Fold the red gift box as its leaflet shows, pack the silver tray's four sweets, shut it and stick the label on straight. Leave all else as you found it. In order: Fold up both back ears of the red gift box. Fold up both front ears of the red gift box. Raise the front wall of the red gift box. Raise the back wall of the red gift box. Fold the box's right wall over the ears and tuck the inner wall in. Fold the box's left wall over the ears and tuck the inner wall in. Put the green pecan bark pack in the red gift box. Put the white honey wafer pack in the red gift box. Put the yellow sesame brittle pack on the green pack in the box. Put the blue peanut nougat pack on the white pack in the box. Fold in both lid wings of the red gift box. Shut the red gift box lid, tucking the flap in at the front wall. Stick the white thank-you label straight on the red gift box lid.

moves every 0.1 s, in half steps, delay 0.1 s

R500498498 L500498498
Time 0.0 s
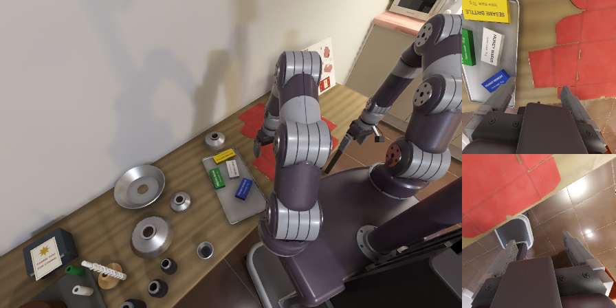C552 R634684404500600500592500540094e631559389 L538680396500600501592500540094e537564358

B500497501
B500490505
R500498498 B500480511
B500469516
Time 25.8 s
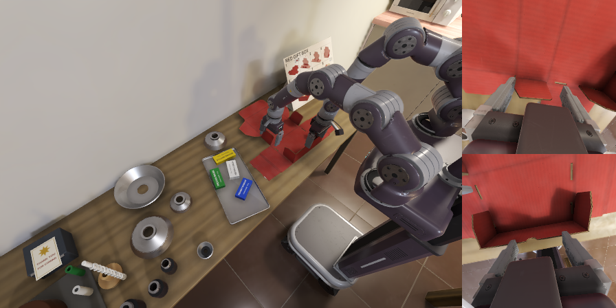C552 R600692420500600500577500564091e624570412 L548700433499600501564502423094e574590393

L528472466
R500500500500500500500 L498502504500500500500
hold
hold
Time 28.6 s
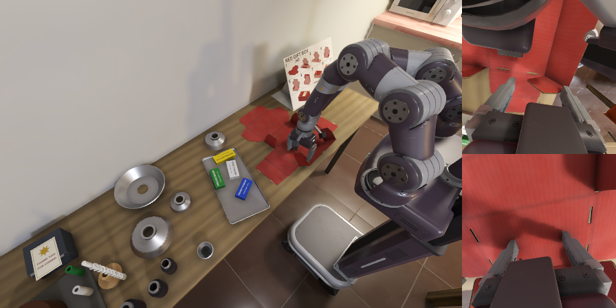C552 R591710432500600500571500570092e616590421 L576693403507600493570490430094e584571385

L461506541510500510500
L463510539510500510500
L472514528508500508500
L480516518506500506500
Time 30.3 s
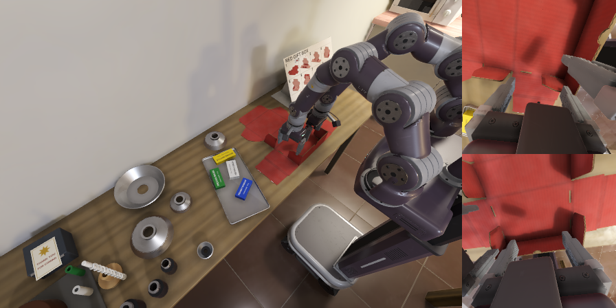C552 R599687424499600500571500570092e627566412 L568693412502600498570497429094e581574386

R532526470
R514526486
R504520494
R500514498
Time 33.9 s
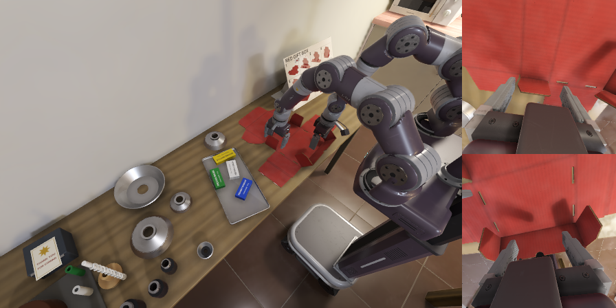C552 R604692419501600500570500571092e625568411 L553698427498600502570502429094e576585390

hold
R498500504500502500500 L500500504
R471512542500508500500 L492502532500508500500
R441528585500514502500 L487506564498516498500
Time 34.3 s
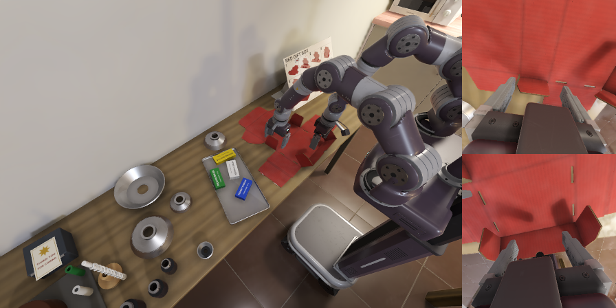C552 R604692419501600500571500570092e625570413 L553698428499600502570502429094e576586391

R435546593 L487510556
R445558575 L490510528
R469562540502498502500 L496506504
R490558512 L498502498500498500500
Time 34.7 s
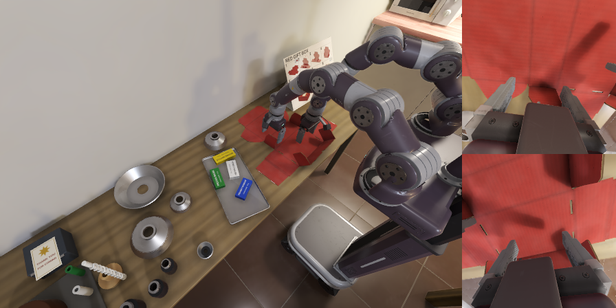C552 R592702437500600499575500566092e619584423 L550700437500600500565500424094e575593394

R500544500 L496502498500496500500
R502528498 L496504502
R500516500 L496506502500498500500
R502512500 L498506502
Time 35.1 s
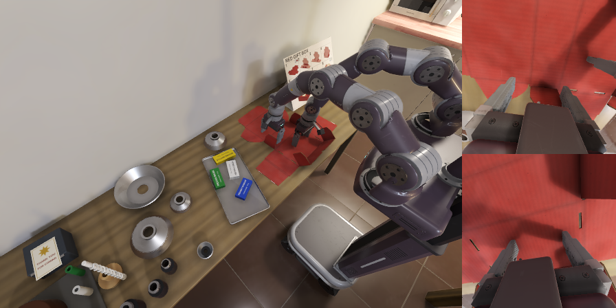C552 R591710437500600500575500567092e618590423 L550701437500600500567500425094e575595395

L498506500
R502512500 L498508500500500500500
L498508500
L500510500
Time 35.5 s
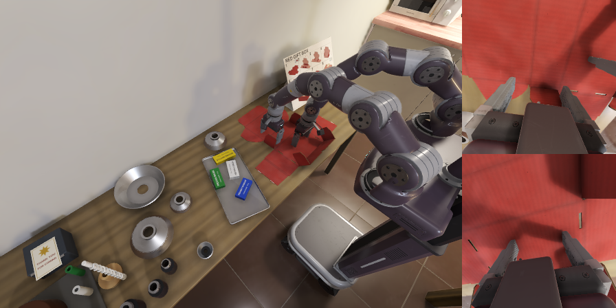C552 R591710437500600500575500567091e618590423 L549702437500600500567500426094e574596395

L502510500
L502508500
R502514500
R502518500
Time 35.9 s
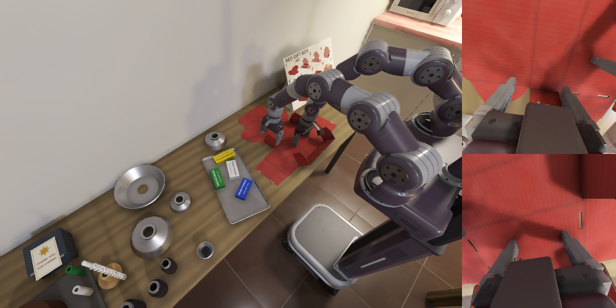C552 R591710437500600500575500567091e618590423 L549704437500600500567500426094e574598395

R502520500 L500500500
R502522500
hold
hold
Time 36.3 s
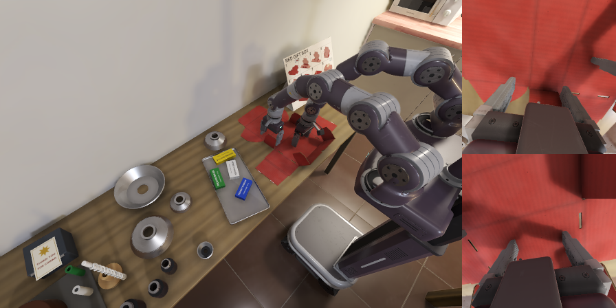C552 R591710437500600500575500567091e618590424 L549704437500600500567500426094e574598395

L508498488500492500500
L514498474498486500500
L506498466
L496500466
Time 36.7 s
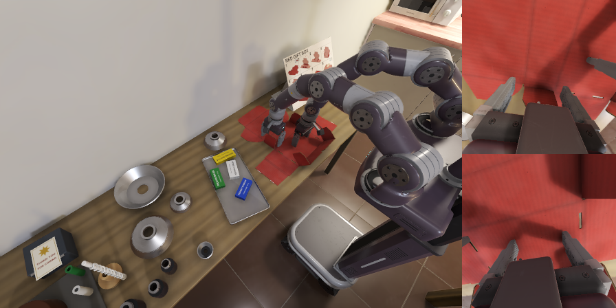C552 R591710437500600500575500567091e618590424 L551704433500600500571500430094e574595394

L500500472
L510498480
L514492486
L512482490
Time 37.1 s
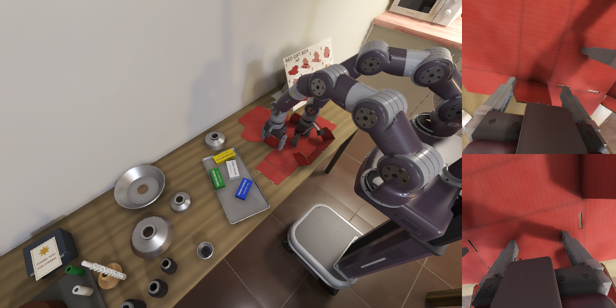C552 R591710437500600500575500567091e618590424 L551703428499600500571501430094e574591392

L516478486
L520474480
L522470476498504496500
L526470470498512496500
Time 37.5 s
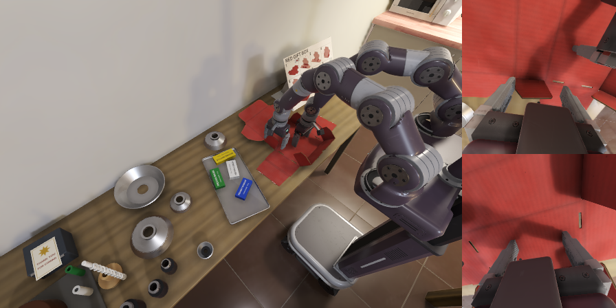C552 R591710437500600500574500567091e618590424 L554698425499600501571501429094e576584390

L529472462496522496500
L531476454496530498500
L533486450496534496500
L535496450494532496500
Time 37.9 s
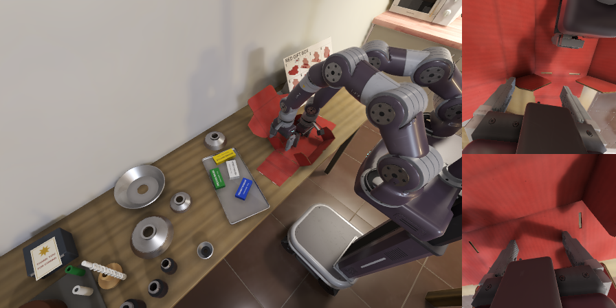C552 R591710437500600500574500567091e618590424 L559692417499600501556502417094e578576386

L535506454494522496500
L535514460494514496500
L530520468
L522522478492502494500
